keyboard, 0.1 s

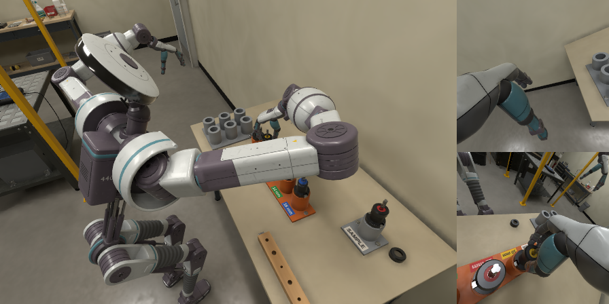R 112 752 904, 1 100 -2, -88 2 47, 39, tips 20 26 153, 35 86 155, 9 86 154. L -394 585 1423, 0 100 0, -75 0 -66, 119, tips 22 14 152, 30 -130 154, 6 -130 154. Camera 916, -7 68 73, 99 10 0

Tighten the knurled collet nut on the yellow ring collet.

R> e9 x15
